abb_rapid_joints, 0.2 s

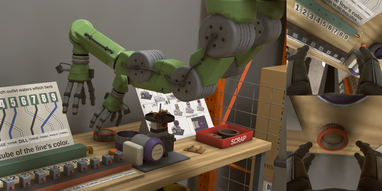R joints 11 39 12 40 157 79 68, 739 -325 67, 40 -8 -91, 20 98 0, 114, tips 19 -65 147, 18 65 147, -18 65 146, -18 -65 146. L joints -15 34 52 25 124 142 -122, 628 51 239, 0 0 -100, 14 -99 0, 126, tips 18 74 147, 18 -74 147, -18 -74 147, -18 74 147. Torso joints 753. Base. Camera -260 1416 635, 42 -88 -21, -90 -44 5
T_ROB_R: MoveAbsJ [10.8,39.2,12.0,39.6,157.3,78.6,68.3], vmax, fine, tool0;
T_ROB_R: g_MoveTo 113.6;
T_ROB_R: Set_thumb [18.5,-64.9,146.8];
T_ROB_R: Set_index [18.4,64.7,147.0];
T_ROB_R: Set_middle [-18.4,65.4,146.5];
T_ROB_R: Set_ring [-18.4,-65.1,146.4];
T_ROB_L: MoveAbsJ [-15.1,33.7,51.6,24.9,124.4,141.8,-122.1], vmax, fine, tool0;
T_ROB_L: g_MoveTo 126.1;
T_ROB_L: Set_thumb [18.4,74.0,146.6];
T_ROB_L: Set_index [18.4,-74.1,146.5];
T_ROB_L: Set_middle [-18.4,-74.1,146.5];
T_ROB_L: Set_ring [-18.4,74.1,146.5];
Set_torso [753.0];
Set_base [0.0,0.0,0.0];

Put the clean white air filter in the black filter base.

T_ROB_R: MoveAbsJ [11.2,43.2,6.7,35.0,159.9,71.4,70.4], vmax, fine, tool0;
T_ROB_R: Set_thumb [18.5,-64.1,146.8];
T_ROB_R: Set_index [18.4,64.3,146.8];
T_ROB_R: Set_middle [-18.4,65.4,146.9];
T_ROB_R: Set_ring [-18.4,-65.2,146.8];
T_ROB_L: MoveAbsJ [-15.1,33.7,51.5,24.9,124.5,141.8,-122.1], vmax, fine, tool0;
Set_base [0.1,0.1,0.0];
